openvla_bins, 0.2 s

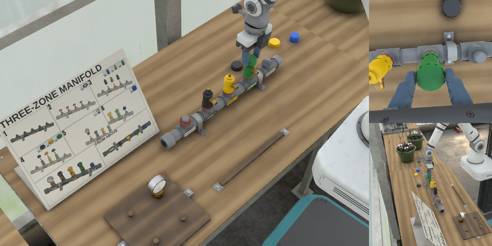R 213 -208 1525, 0 61 79, 73 -54 41, 42. Base. Camera 1228, 0 -61 -79

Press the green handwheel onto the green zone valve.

128 131 132 128 128 128 73 128 128 128
